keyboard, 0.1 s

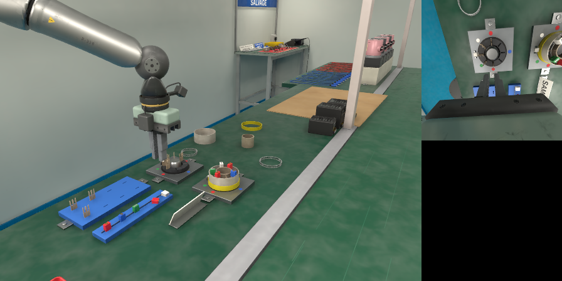R -133 320 705, 0 100 0, 83 0 -56, 12. Base. Camera 386, -1 37 93, 100 1 0

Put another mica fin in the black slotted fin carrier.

> a18 s14
